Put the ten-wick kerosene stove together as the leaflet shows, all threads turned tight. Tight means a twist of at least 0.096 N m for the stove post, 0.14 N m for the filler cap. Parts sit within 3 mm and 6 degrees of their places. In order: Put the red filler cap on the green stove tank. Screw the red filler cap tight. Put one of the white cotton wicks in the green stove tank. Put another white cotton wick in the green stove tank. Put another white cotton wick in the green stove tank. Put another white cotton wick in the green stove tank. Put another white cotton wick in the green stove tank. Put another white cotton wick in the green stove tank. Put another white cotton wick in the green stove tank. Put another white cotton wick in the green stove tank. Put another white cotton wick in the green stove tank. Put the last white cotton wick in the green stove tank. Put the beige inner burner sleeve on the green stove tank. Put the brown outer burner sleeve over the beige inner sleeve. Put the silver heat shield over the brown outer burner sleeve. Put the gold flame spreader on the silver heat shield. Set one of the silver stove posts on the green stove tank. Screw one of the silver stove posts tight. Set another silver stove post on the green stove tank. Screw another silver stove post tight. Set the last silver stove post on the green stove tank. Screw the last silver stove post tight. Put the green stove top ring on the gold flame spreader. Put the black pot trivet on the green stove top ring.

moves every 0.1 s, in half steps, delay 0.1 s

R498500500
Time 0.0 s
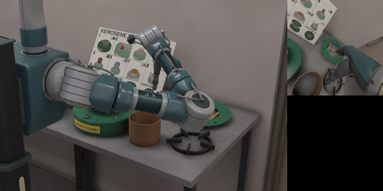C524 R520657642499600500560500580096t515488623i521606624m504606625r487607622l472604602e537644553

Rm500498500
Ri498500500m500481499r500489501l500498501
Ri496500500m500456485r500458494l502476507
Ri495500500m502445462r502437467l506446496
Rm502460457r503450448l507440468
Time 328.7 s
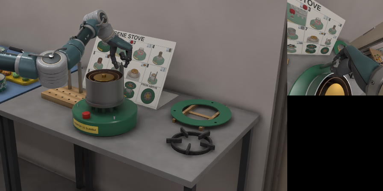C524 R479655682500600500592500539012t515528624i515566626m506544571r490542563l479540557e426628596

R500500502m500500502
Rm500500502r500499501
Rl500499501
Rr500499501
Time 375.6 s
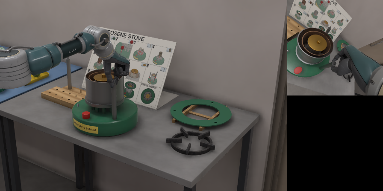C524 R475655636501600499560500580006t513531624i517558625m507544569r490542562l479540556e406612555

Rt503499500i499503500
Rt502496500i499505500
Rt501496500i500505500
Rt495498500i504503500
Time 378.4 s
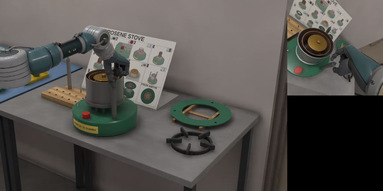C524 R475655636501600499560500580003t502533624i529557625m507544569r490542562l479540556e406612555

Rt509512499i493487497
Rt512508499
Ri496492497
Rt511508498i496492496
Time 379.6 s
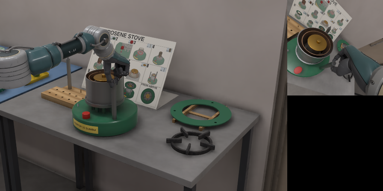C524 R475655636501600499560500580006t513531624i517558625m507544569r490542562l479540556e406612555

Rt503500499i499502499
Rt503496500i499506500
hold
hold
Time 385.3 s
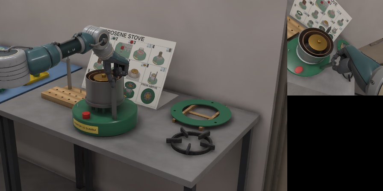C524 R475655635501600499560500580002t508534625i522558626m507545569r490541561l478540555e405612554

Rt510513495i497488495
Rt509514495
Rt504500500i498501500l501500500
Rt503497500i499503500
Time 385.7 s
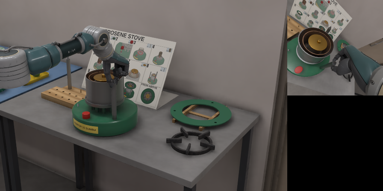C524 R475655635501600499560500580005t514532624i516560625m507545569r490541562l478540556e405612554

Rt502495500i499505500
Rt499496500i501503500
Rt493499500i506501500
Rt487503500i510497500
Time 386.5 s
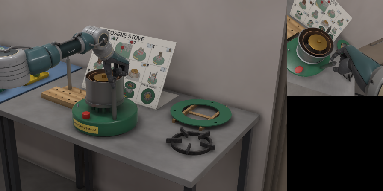C524 R475655635501600499560500580002t502535624i529558625m507545569r490541562l479540556e405612554

Rt510512498i494488496
Rt511507499i495492497
hold
Rt511508498i495492496
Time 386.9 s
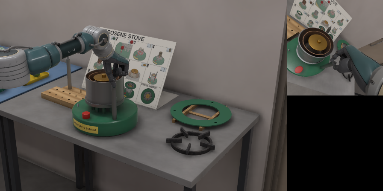C524 R474655635501600499560500580000t505537624i525556625m507545569r490541562l479540556e405612554

Rt511509497
Rt511510496i495490496
Rt511512496
Ri497488496
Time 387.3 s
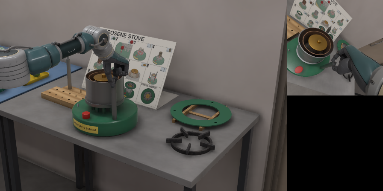C524 R474655635501600500560500580004t510533624i520559626m507545569r490541562l479540556e405612554

Rt509514495
hold
Rt502498499i498502499
Rt501495500i498505500
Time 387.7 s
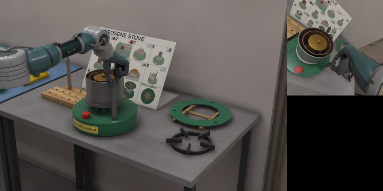C524 R475655635501600500560500580005t515532624i517560626m507545569r490541562l479540556e405612554

Rt500496500
Rt496498500i504502500
Rt490501500i510499500
Rt487505500i513495500
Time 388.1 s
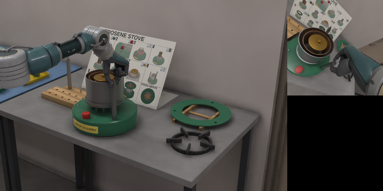C524 R474655635501600499560500580011t513528624i518564626m507545569r490541562l479540556e405612554

Rt490507500i509493500
Rt497508500i502492499
Rt506511499i496489497
Rt510513498i494488496
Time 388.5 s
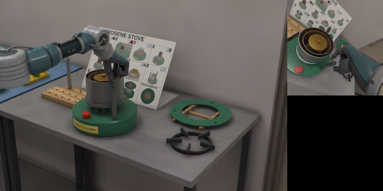C524 R475655635501600499560500580000t503536624i528556625m507545569r490541562l479540556e405612554

Rt511508499i495491497
hold
Rt511507498i495492496
Rt511508497
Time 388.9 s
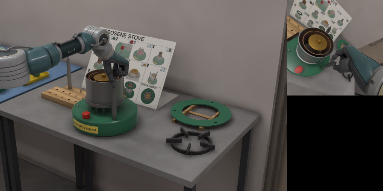C524 R474655635501600500560500580000t506537625i525555625m507545569r490541562l479540556e405612554

Rt511509496i495491495
Rt511511496
Ri496489496
Rt509513496
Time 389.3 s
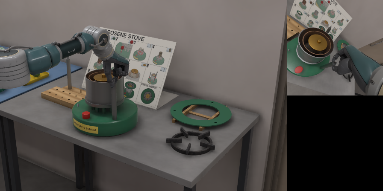C524 R475655635501600499560500580004t511533624i520559625m507545569r490541562l479540556e405612554

Rt508514495
Rt502499500i498501500
Rt501496500i499503500
Rt500495500i499504500
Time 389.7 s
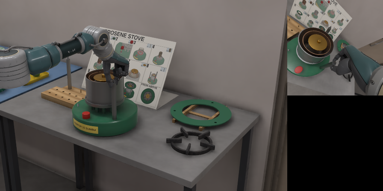C524 R475655635501600500560500580007t516531625i516561626m507545569r490541562l479540556e405612554

Rt497497499i502503499
Rt491500499i507501499
Rt487504500i511497500
Rt488506500i511494500
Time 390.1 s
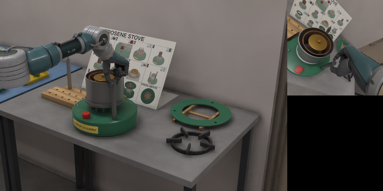C524 R475655635501600499560500580011t510529624i520564625m507545569r490541562l479540556e405612554

Rt495508500i506493500
Rt503510499i499490498
Rt509512499i494488497
Rt510511498i494488496
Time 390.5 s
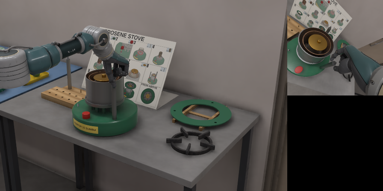C524 R475655635501600499560500580000t504537624i527555625m507545569r490541562l479540556e405612554

Rt511507499i495492497
hold
Rt512508498i496492496
Rt512509497i496491496
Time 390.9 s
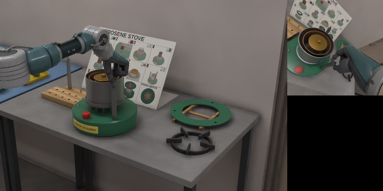C524 R474655635501600499560500580000t506536625i524556625m507545569r490541562l479540556e405612554

Rt511510496i495490495
Rt511511496
Rt510513496i496488496
hold
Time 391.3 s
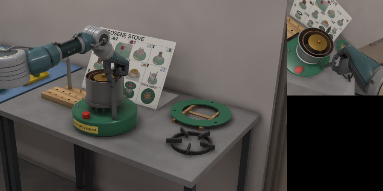C524 R475655635501600500560500580004t511533624i519559625m507545569r490541562l479540556e405612554

Rt508514495i500487496
Rt502498500i499502500
Rt501495499i499505499
Rt499496499i500504499
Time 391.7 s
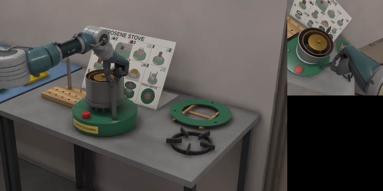C524 R475655635501600500560500580007t516531625i515561626m507545569r490541562l479540556e405612554

Rt494498500i505502500
Rt489502500i511498500
Rt487506500i512495500
Rt491507500i508493500
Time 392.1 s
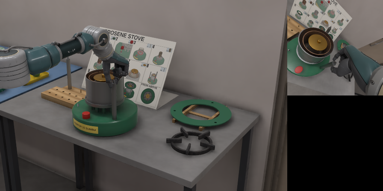C524 R474655635501600499560500580010t508529624i524563625m507545569r490541562l479540556e405612554

Rt499509500i501492499
Rt507511499i495489497
Rt511512498i494487496
Rt511507499i495491497
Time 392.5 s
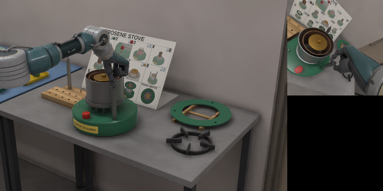C524 R474655635501600499560500580000t504538624i526555625m507545569r490541562l479540556e405612554

Ri496492497
Rt511508498i495492496
Rt511509497
Rt511510497i495491496
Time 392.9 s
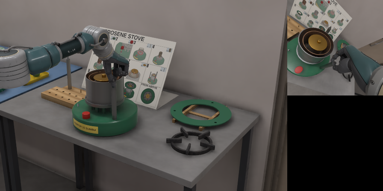C524 R475655635501600499560500580000t506536625i524556625m507545569r490541562l479540556e405612554

Rt511511496
Rt511512495i497489495
Rt511513495i498488495
R498500500500500500500i499488496
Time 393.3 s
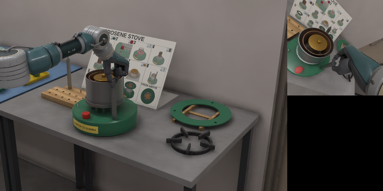C524 R475655636501600500560500580004t510533624i518559625m507545569r490541562l479540556e405612554

Rt506499500i497502500
Rt506496500i498505500
Rt505496500i499505500
Rt498497500i503503500
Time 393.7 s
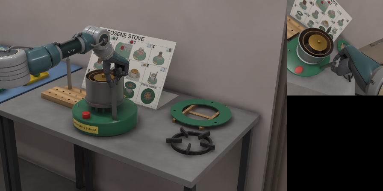C524 R475655635500600500560500580009t515530624i515562625m507545569r490541562l479540556e405612554

Rt491500500i508500500
Rt487504500i512496500
Rt488507500i510494500
Rt496508500i504493500
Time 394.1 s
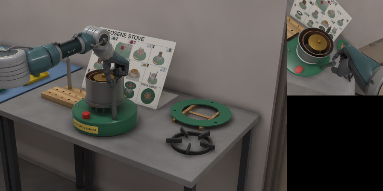C524 R475655635500600500560500580008t505530624i526562625m507545569r490541562l479540556e405612554

Rt504511499i497490498
Rt510513498i494487496
Rt512508499i495491497
hold
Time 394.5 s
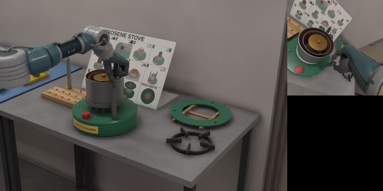C524 R475655635500600500560500580000t505537624i525555625m507545569r490541562l479540556e405612554

Ri496492497
Rt511508498i495491496
Rt512508497
R498500500500500500500t513509497i495491496
Rt515510497i496491496
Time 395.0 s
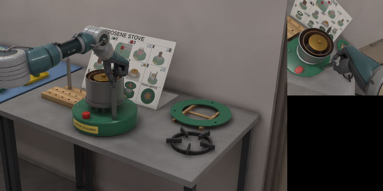C524 R474655636500600500560500580000t504535623i521556625m507545569r490541562l479540556e405612554

Rt515512496
Ri498489496
Rt511498500i497503500
Rt510496501i497505500
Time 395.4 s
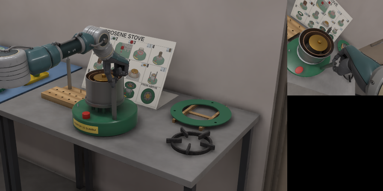C524 R475655636500600500560500580005t508533623i517559626m507545569r490541562l479540556e405612554

Rt508495501i498506500
Rt501497500i501503500
Rt493499500i506501500
Rt488503500i511497500
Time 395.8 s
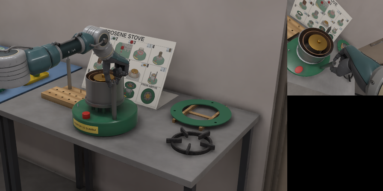C524 R475655635500600500560500580012t513528624i518564626m507545569r490541562l479540556e405612554

Rt487506500i511494500
Rt493507500i507493500
Rt501509499i500491498
Rt509512498i495488496
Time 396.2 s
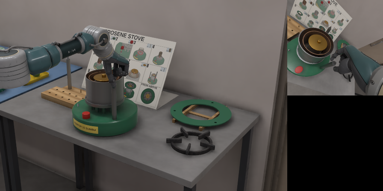C524 R474655635500600500560500580000t502536624i528556625m507545569r490541562l479540556e405612554

Rt511512498i494488496
Rt511507499i495492497
hold
Rt512508498i496492496
Ri495492496
Rt513509497
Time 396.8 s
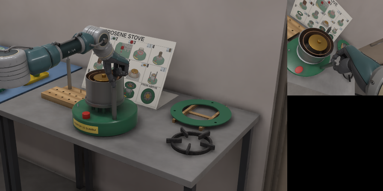C524 R474655636500600500560500580000t504537624i523556625m507545569r490541562l479540556e405612554

Rt514510497i495491496
hold
Rt516511497
hold
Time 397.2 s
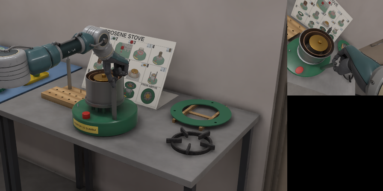C524 R474655636500600500560500580002t503534623i518556625m507545569r490541562l479540556e406612555

Rt513509498i499493498
Rt513500500i498502500
Rt513494501i497508501
hold
